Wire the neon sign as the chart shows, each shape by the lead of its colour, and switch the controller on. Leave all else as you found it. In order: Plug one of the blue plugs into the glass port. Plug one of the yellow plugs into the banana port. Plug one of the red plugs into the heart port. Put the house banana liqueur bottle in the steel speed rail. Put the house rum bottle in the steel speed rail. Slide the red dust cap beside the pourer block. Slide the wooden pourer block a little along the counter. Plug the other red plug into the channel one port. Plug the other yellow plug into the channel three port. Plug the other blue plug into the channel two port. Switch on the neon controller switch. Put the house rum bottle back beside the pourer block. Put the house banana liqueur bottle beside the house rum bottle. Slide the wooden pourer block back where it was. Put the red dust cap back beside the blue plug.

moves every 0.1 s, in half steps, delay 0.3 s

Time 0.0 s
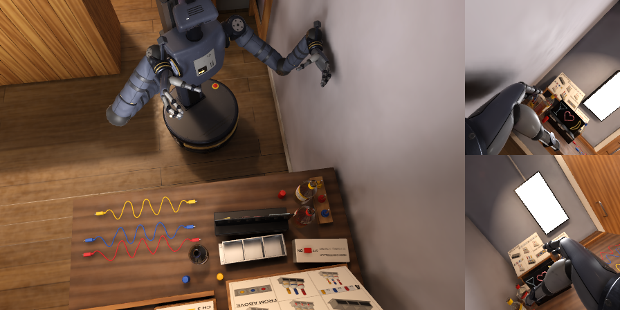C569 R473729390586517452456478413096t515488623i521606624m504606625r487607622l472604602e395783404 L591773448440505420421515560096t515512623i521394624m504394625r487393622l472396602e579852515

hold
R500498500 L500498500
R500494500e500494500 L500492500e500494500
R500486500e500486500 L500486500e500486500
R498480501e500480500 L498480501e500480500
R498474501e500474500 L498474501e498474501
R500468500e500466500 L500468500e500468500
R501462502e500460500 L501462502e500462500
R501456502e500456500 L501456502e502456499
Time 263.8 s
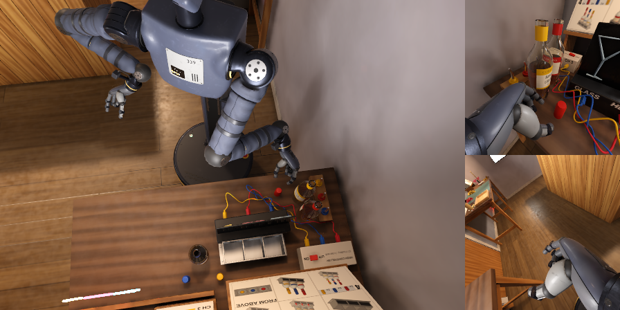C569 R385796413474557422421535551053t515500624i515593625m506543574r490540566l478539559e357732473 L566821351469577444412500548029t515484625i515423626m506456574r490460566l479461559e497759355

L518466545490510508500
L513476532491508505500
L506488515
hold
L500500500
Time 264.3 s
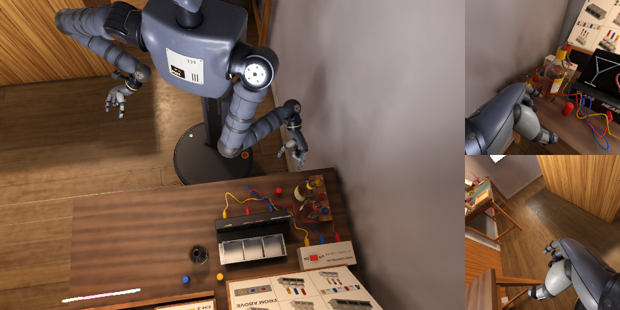C569 R385796413474556422421535551053t515500624i515593625m506543574r490540566l478539559e357732473 L571809366459569440417500556057t515502624i515404625m506456574r490460566l479461559e509770367

hold
hold
hold
hold
hold
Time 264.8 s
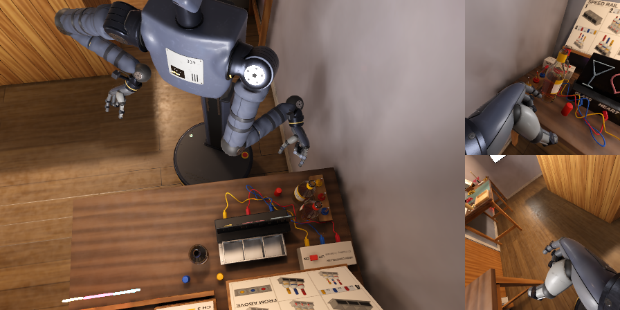C569 R385796413474557422421535551053t515500624i515593625m506543574r490540566l478539559e357732473 L572808368457567439418500557057t515503624i515404625m506456574r490460566l479461559e511771369

hold
hold
hold
hold
hold
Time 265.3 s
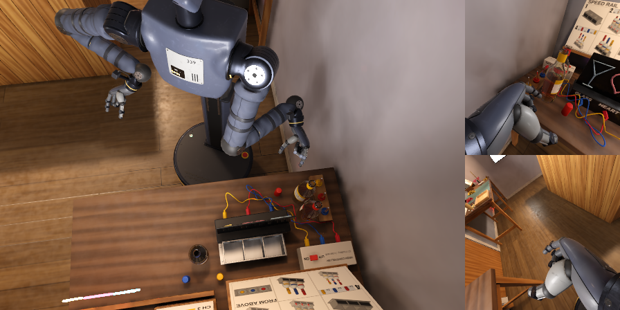C569 R385796413474557422421535551053t515500624i515593625m506543574r490540566l478539559e357732473 L572808368457567439418500557057t515503624i515404625m506456574r490460566l479461559e511771369

done
